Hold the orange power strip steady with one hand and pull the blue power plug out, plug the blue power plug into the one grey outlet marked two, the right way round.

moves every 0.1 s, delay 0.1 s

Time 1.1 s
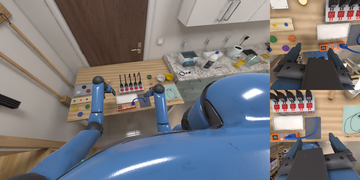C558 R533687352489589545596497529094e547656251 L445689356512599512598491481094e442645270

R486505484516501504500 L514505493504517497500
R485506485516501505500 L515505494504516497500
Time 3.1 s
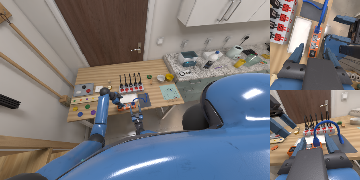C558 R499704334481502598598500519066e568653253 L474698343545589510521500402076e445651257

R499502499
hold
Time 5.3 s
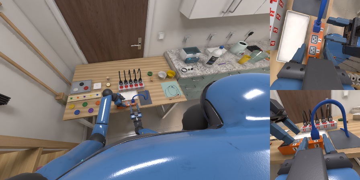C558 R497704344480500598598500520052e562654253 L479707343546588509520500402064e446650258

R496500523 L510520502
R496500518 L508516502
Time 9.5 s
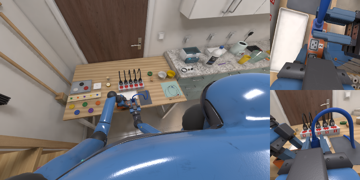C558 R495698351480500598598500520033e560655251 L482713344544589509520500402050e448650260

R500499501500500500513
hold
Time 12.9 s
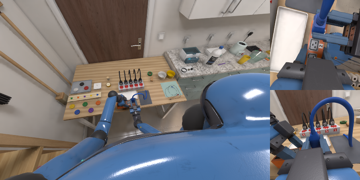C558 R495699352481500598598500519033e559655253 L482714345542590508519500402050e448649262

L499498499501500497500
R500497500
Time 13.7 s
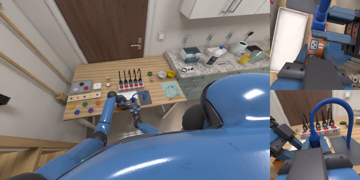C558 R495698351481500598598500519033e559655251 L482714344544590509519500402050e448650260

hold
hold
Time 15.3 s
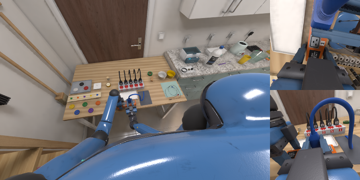C558 R485699349481500598598500519033e555656257 L465715340503600501519500402061e450649261

R497500499 L497499499499500503500
hold
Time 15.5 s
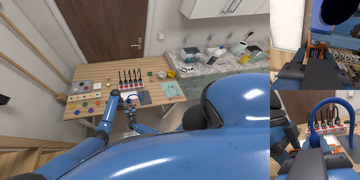C558 R485699349481500598598500519033e554656257 L464715340501600500520500402061e450649261

hold
L500500500500500500460
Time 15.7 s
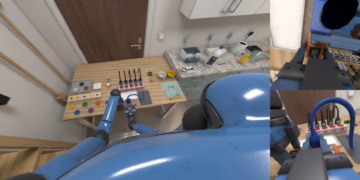C558 R484699349481500598598500519033e554656257 L464715340500600500519500402061e450649262

L500500500500500500460
L500500500500500500460
hold
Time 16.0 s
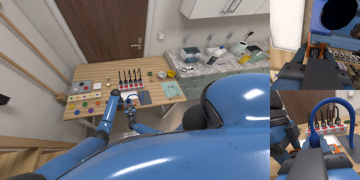C558 R484699349481500598598500519033e554656257 L464715340500600500519500402061e451649262

hold
L500500499500500499460
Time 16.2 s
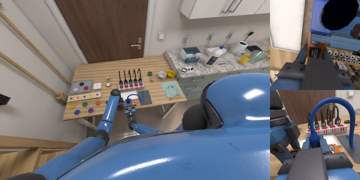C558 R484699349481500598598500519033e554656257 L464715340500600500519500402050e451649262

L500500500500500500490
L500500500500500500490
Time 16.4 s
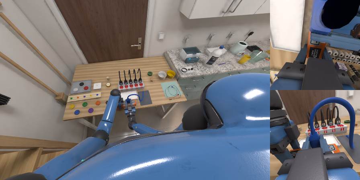C558 R484699349481500598598500519033e554656257 L464715340500600500519500402050e451649262

L500500500500500499490
hold
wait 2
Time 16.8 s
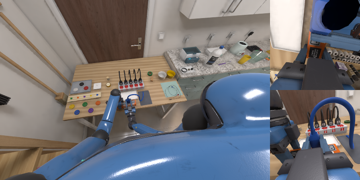C558 R484699349481500598598500519033e554656257 L464715340500600500519500402050e451649262

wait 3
L500500499
L500501499
hold
hold
R500500499 L499504499500500501500
R500501499 L499505499499500503500
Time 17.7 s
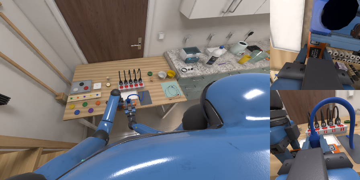C558 R485699349481500598598500519033e554656258 L464715341500600500519500402050e451649262

R500503500 L499506499
R499504501
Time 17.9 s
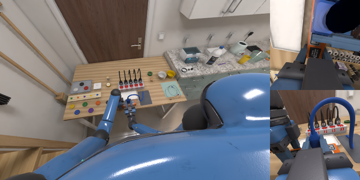C558 R484700349481500598598500519033e554656258 L464715341499600500519500402050e451648263

R500505501
R500507501
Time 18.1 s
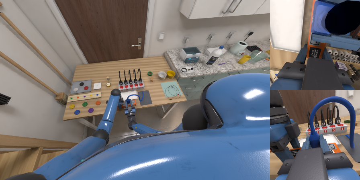C558 R484701349481500598598500519033e553656258 L464715341499600500519500402050e451648263

R500509501
R499510500
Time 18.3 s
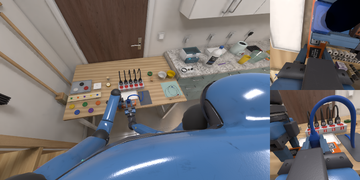C558 R484702349481499598598500519033e552656259 L464715341499600500519500402050e451648263

R499511500
R499513500
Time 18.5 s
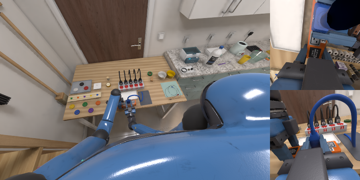C558 R484704349481498598598499519033e550656260 L464715341499600500519500402050e451648263

R499512500
R500514500
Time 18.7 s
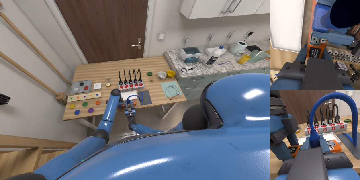C558 R484704350481497598598499519033e549656261 L463715341499600500519500402050e450648264

hold
hold
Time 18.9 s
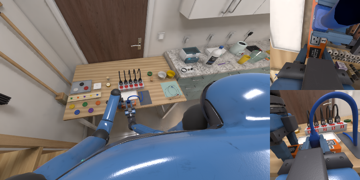C558 R484705349481497598598500519033e549656261 L463715341499600500519500402050e450648264

R499505501 L499507499
R499501501 L499509499
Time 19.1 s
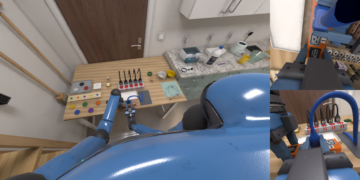C558 R484705349481498598598500519033e549656261 L463715341499600500519500402050e450648264

R499498500 L498509499500500503500
R499496500
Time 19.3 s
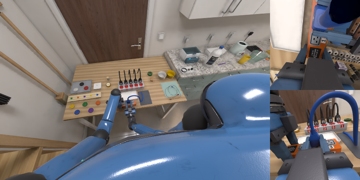C558 R485705349481500598598500519033e550656260 L464715341498600500519500402050e451648263

R499495500
hold
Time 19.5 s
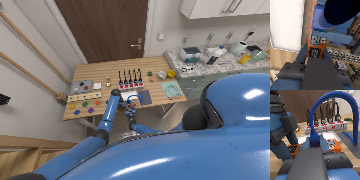C558 R485705349481501598598500519033e551656259 L464715341498600500519500402050e451648263

hold
hold
R499498500 L499505499500499501500
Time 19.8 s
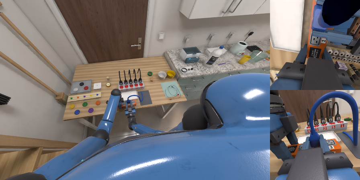C558 R485705349481501598598499519033e551656260 L464715341498600500519500402050e451648263

R500500500500500500511 L499502499500500500513
L500501499
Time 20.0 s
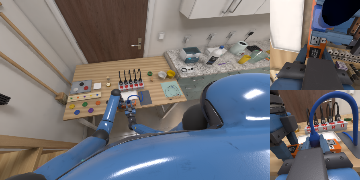C558 R484705349481501598598499519033e551656259 L464715340498600500519500402050e451648262

hold
hold
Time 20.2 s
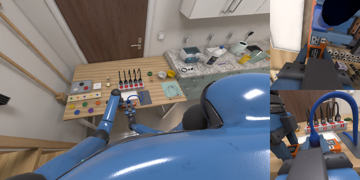C558 R485705349481501598598499519042e551656259 L464715340498600499519500402063e451649262

hold
hold
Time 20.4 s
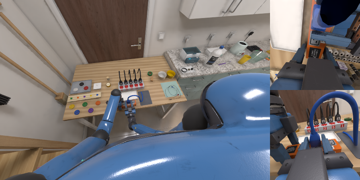C558 R485705349481501598598499519044e551656259 L464715340498600500519500402063e451649262

R501501498 L500498500
R503500489 L500488500
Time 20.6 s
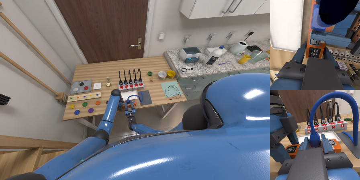C558 R485705348481501598598499519044e551656259 L464714340498600500519500402063e451649262

R505500479 L500477500
R507499471 L501467500
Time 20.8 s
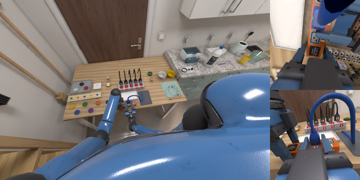C558 R486705344481501598598500519044e554656258 L464710340498600500519500402063e451649261

R510498467500500500540 L501462500500500500531
R514495467500500500540 L501460500
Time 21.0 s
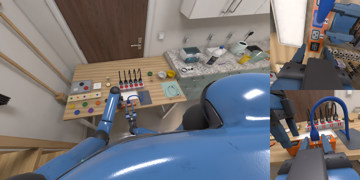C558 R488705337481501598598500519044e559655258 L464701340498600500519500402063e451649262

R517493471500500500540 L501461500
R517492480501500500540 L501468501
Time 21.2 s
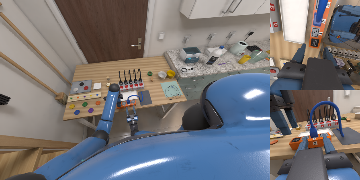C558 R491703330481501598598499519067e565654258 L464693340498600500519501402063e451648263

R515493488501500500527 L500478500
R508496495 L500488500
